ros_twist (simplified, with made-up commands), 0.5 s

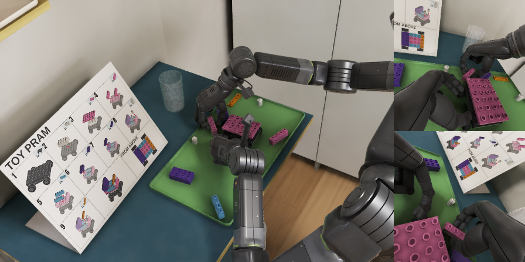R 579 -47 26, 0 -1 -100, 66 75 0, 22, tips 15 28 124, 24 65 125, 7 65 125, -10 40 66, -21 39 59. L 474 -2 40, 10 -76 -64, -97 -21 10, 44, tips 17 -17 124, 24 -76 125, 7 -77 125, -10 -40 66, -21 -39 60. Base. Camera -26 767 1034, 44 -54 -71, -82 -57 -8

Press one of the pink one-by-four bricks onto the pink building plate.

right_twist: {linear: {x: 0.000, y: 0.000, z: 0.000}, angular: {x: 0.00, y: 0.00, z: 0.00}}
right_gripper: {position: 0.007}
right_thumb: {thumb_x: 0.000, thumb_y: 0.014, thumb_z: 0.000}
right_index: {index_x: 0.000, index_y: -0.016, index_z: 0.000}
right_middle: {middle_x: 0.000, middle_y: -0.019, middle_z: 0.000}
right_ring: {ring_x: 0.000, ring_y: 0.000, ring_z: 0.000}
right_little: {little_x: 0.000, little_y: 0.000, little_z: 0.000}
left_twist: {linear: {x: 0.000, y: 0.000, z: 0.000}, angular: {x: 0.00, y: 0.00, z: 0.00}}
left_gripper: {position: 0.045}
left_thumb: {thumb_x: -0.004, thumb_y: 0.002, thumb_z: 0.000}
left_index: {index_x: 0.000, index_y: 0.000, index_z: 0.000}
left_middle: {middle_x: 0.000, middle_y: 0.000, middle_z: 0.000}
left_ring: {ring_x: 0.000, ring_y: 0.000, ring_z: 0.000}
left_little: {little_x: 0.000, little_y: 0.000, little_z: 0.000}
cmd_vel: {linear: {x: 0.000, y: 0.000}, angular: {z: 0.000}}
